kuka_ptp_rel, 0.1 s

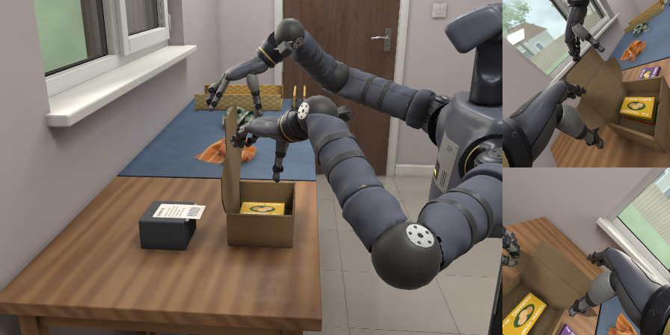R joints 104 29 -69 91 67 -88 49, 608 -83 1082, 16 3 -99, 97 17 16, 96, tips 15 -13 123, 21 106 124, 4 107 125, -12 107 122, -28 105 102. L joints 81 52 -57 119 74 -58 23, 529 90 1014, 32 -29 -90, -62 65 -43, 96, tips 15 12 123, 21 -104 125, 4 -106 126, -13 -107 121, -28 -105 102. Torso joints 532. Base. Camera 426 1117 1368, 11 -93 -34, -99 -12 -1

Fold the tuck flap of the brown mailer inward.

R: PTP_REL {A1 -1.24, A2 0.06, A3 -0.55, A4 0.39, A5 -1.15, A6 0.81, A7 0.65}
L: PTP_REL {A1 -1.53, A2 0.17, A3 -0.27, A4 -0.70, A5 -6.74, A6 1.63, A7 5.66}
